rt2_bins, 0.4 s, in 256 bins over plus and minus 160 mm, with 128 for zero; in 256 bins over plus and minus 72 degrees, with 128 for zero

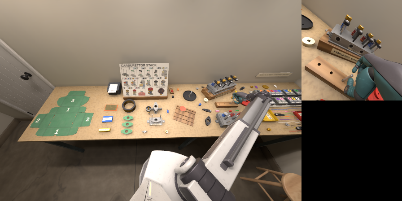R 772 -338 929, 0 1 -100, 94 33 0, 4, tips 18 31 104, 18 65 105, 6 37 87, -8 31 78, -18 32 70. Base. Camera 22 194 1678, 54 20 -82, 34 -94 0

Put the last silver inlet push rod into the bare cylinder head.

0 128 128 123 128 128 128 244 128 128 128 128 128 128 128 128 128 128 128 128 128 128 128 128 128 128
